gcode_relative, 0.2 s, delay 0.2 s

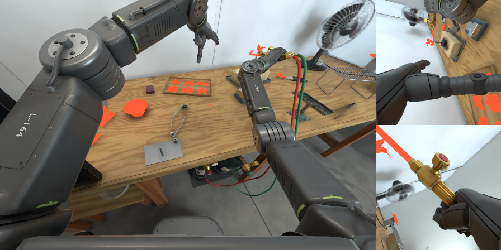R 730 -431 1002, 16 -92 -36, 49 -25 84, 0, tips 20 54 91, 17 37 54, 4 34 54, -9 31 49, -18 30 46. L 708 -44 1063, 53 29 -80, -49 87 -1, 81, tips 89 15 58, 23 -120 82, 4 -129 86, -15 -122 82, -33 -103 72. Base. Head 0 49. Camera 134 -1 1240, 66 0 -75, 0 -100 0

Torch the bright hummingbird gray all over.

T1 G91 G1 X-1.6 Y-0.3 Z0.2
